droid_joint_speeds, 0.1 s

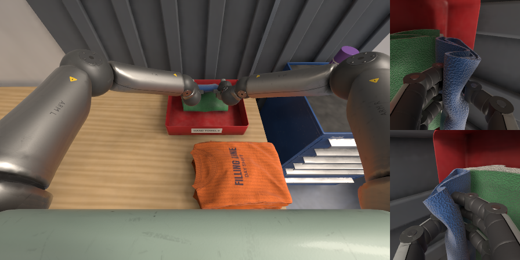R joints 89 24 -126 82 -19 -42 -43, 766 -140 917, 82 1 -58, -58 0 -82, 6, tips 0 -10 147, 23 4 146, 0 14 148, -23 4 147. L joints 87 5 -124 71 -34 -42 -28, 762 15 915, 81 0 -59, 59 0 81, 7, tips 0 12 146, 23 -4 147, 0 -12 148, -23 -4 146. Torso joints 794. Base. Head 0 57. Camera 127 -1 1507, 54 0 -84, 0 -100 0

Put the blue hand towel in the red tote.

[-0.04, 0.03, -0.02, 0.07, 0.01, -0.05, 0.00, 1.00, 0.000, 0.000, 0.000, 0.000, 0.000, 0.000, 0.000, 0.000, 0.000, 0.000, 0.000, 0.000, -0.05, 0.01, -0.03, 0.09, 0.02, -0.11, 0.04, 1.00, 0.000, 0.000, 0.000, 0.000, 0.000, 0.000, 0.000, 0.000, 0.000, 0.000, 0.000, 0.000, 0.000, 0.000, 0.000, 0.00, 0.00, 0.00]
